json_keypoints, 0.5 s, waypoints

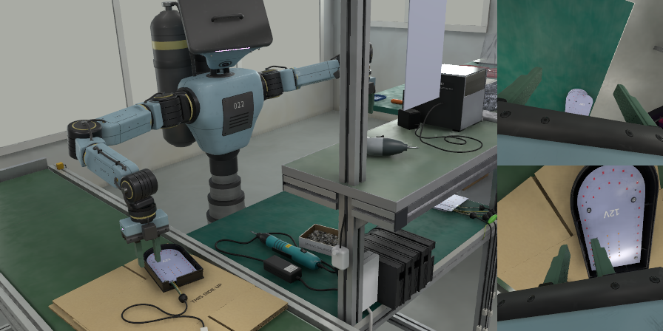R 382 -567 71, 0 0 -100, 21 98 0, 33. L 385 311 261, 0 0 -100, 0 100 0, 110. Camera 1455 -1143 772, -70 61 -36, 67 74 -5
{"right": {"points": [382.4, -566.9, 190.8, 376.8, -593.1, 70.9, 387.9, -541.2, 70.7]}, "left": {"points": [385.4, 311.3, 380.8, 385.3, 376.3, 260.8, 385.5, 246.3, 260.8]}}

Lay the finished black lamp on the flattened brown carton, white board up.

{"right": {"points": [359.4, -563.2, 285.1, 355.4, -589.4, 165.1, 366.5, -537.5, 165.2]}, "left": {"points": [385.3, 310.9, 380.9, 385.4, 375.9, 260.9, 385.6, 245.9, 261.0]}}
